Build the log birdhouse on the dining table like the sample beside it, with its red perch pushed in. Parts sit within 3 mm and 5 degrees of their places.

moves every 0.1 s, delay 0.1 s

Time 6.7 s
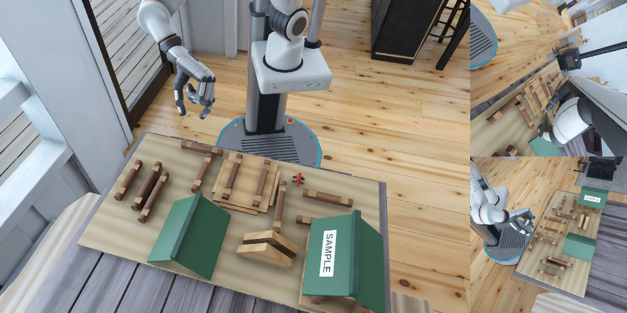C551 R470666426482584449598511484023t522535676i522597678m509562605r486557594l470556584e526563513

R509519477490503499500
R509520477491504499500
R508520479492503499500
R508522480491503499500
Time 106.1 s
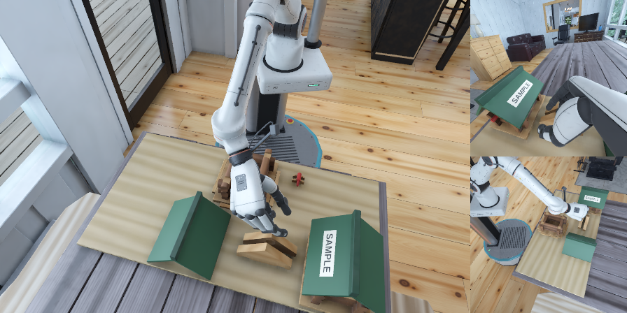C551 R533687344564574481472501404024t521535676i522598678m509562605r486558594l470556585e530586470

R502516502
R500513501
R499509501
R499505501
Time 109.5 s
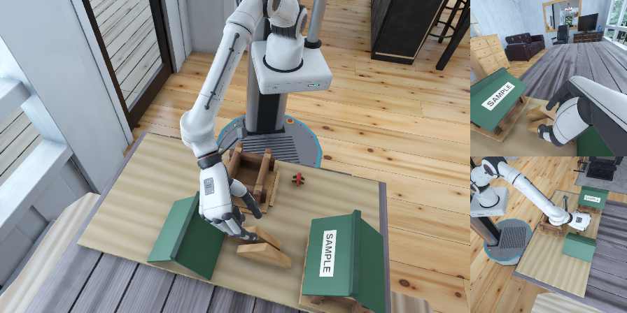C551 R513687342564575482473500404023t521535676i522598678m509562605r486558594l470556585e521594468

R501507501
R501514500t500502501i500497500
R501518501t500501500i500497499
R501514501t501507499i501492498m500500498r500500498l500500498
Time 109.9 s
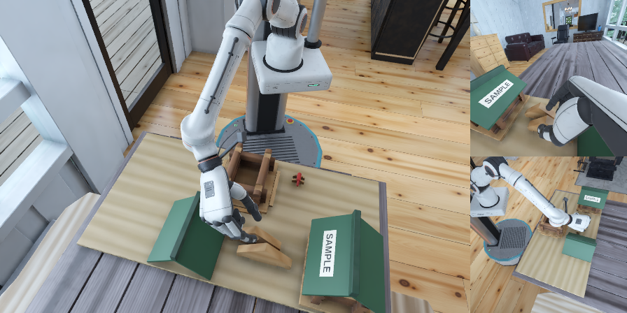C551 R513692342564575482473500404022t521536677i522597678m509562605r486558594l470556585e521596467

R500509501t500504500i500495500m500500501r500499500l500499500
R500505501t500509500i500492501l500500501
Rt499505501i499495501
Rt500507498i500494498m500500499r500500499l500501499
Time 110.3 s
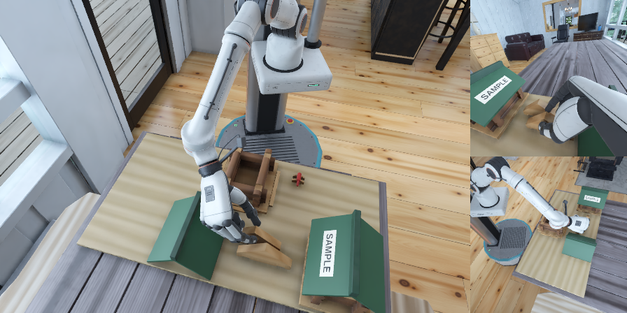C551 R513696342564575482473500404011t522543677i522589678m509561605r486557593l470555585e520598465

R501499501500500500500t500501500i500498500m500501500r500500501l501500500
Rt500501500i500498500
Rt501508498i501491498m500500498r500501498l500500498
Rt502516496i503484495m500499495r500500496l500500496
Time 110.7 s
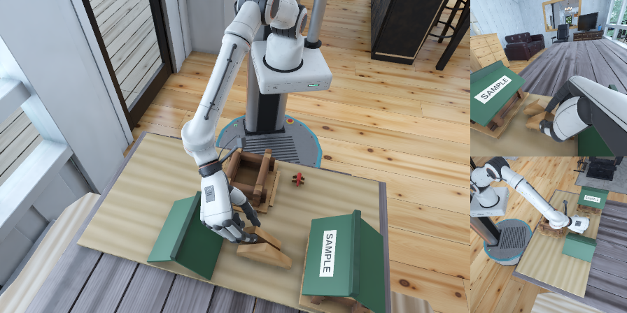C551 R513696342564575482473500404008t521545677i522586678m509562605r486557594l470555585e520598465

R500497501t502519494i503482494r500500496l501500496
R500487501m500500495r500500496l501501496
R500476503t502519494i503482494m500500495r500500496l501501496
R501464511r500500496
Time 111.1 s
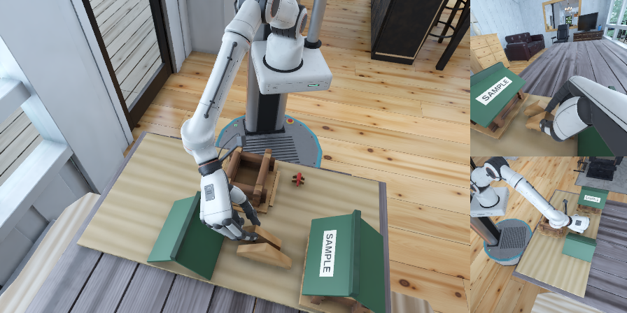C551 R513693342564575482472500404005t522547676i522585678m509562599r486557588l470556579e520597466

R501458521m500500496r499501496l500501497
R500459530500500500500m500500496r499501496l500501497
R500466537
R500472543m500500496r500501497l500501497
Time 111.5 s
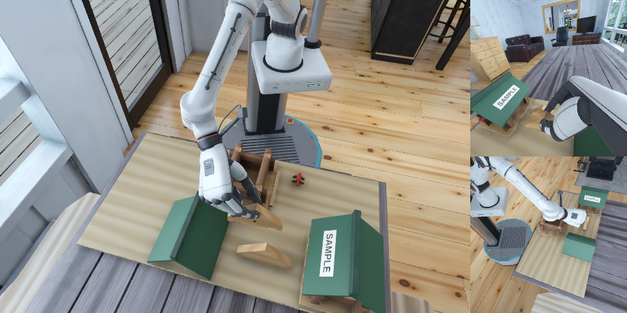C551 R513677352563575481472500404005t522547676i523585678m509562594r486557583l470558575e523585475

R501477545
R501482547501499499500m500501497r500502498l500501498
R501486549
R500490551m500502498r499502499l500501499
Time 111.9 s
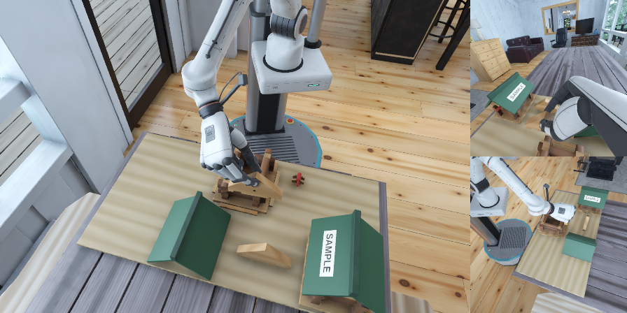C551 R514668371564575480471500404005t522547676i523585678m509563590r486559581l469559573e528572489

R500492553
R501495553
R501499552501499500500
R500506553
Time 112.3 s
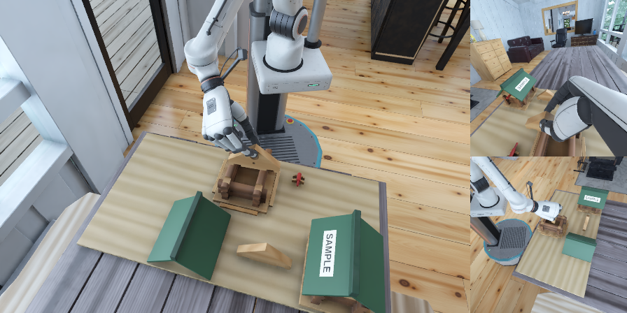C551 R514665393564575480471500404006t522547676i523585678m509564589r485560580l469560572e533563503

R500511549501499499500
R501515534
R501515519
R500510508
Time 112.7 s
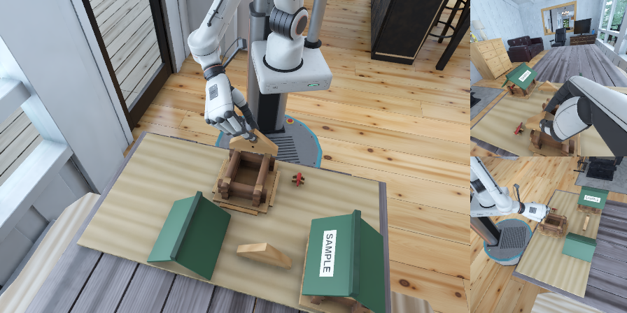C551 R515670410564574480470499404006t522547676i523585678m509564589r485560580l469560572e536560513

hold
hold
hold
R501503501501503501500
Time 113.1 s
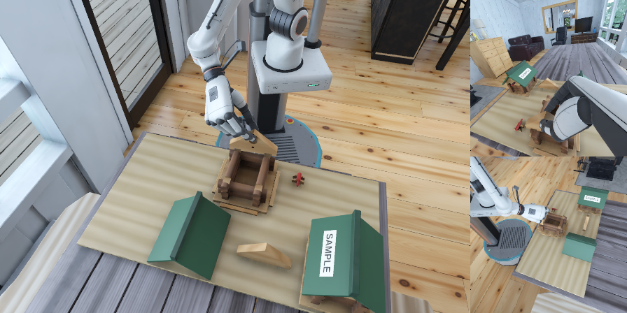C551 R515671411564574481471500404006t522547676i523585678m509564589r485560580l469560572e535560512

R501506502501505502500
R501506502501504501500
R500505501
R500505501t503518495r500501499
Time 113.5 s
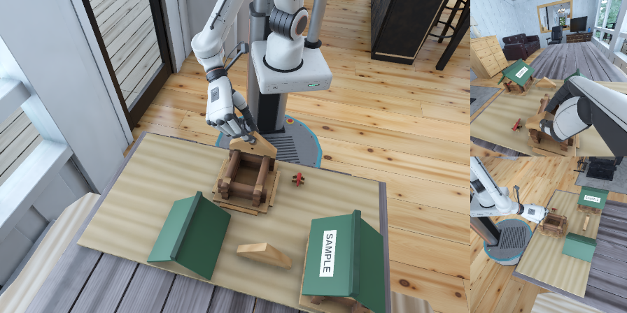C551 R515674411562575479467501406006t522547676i523585678m509564589r485560580l469560572e537560513

R500504501
R500504501
R500504500
R500504500
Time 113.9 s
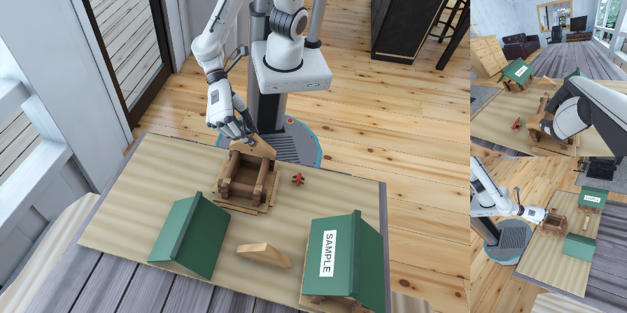C551 R515676411562575479467501406006t522547676i523585678m509564589r486561579l469560572e536560512

R500504501
hold
R501503501t501516495i502482494
hold
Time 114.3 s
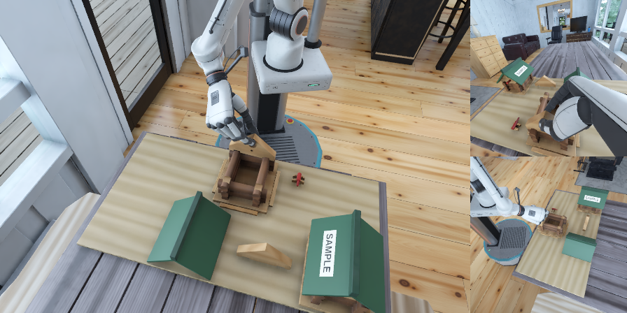C551 R515677411562575479467501406006t524548676i523585678m509564589r486561579l469560572e535560511

hold
R500499502
R500495502
R500493501
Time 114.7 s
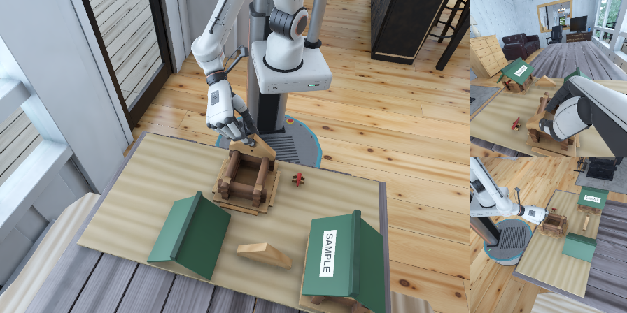C551 R515676411562575479467501406006t523548676i523585678m509564589r486561579l469560572e535560511

R500493500
hold
R501498501
hold
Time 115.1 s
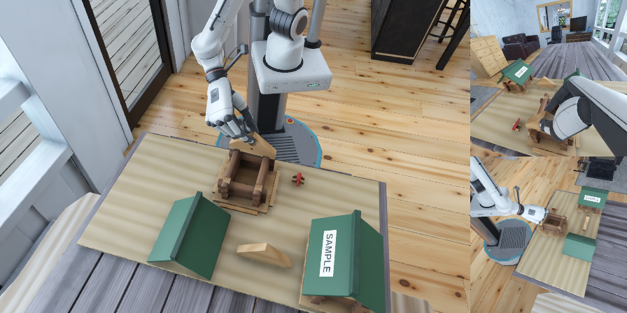C551 R515674411562575479466501406006t523548676i523585678m509564589r486561579l469560572e536560513

hold
R500501501497498500500
R499502501495497499500
R499502501
R500502501
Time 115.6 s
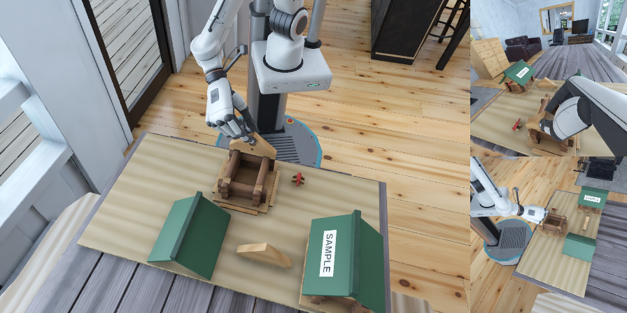C551 R515675412563574478469498405006t523547676i523585678m509564589r486561579l469560572e535560512

R501504501
R500504501
R500504501
R500503501
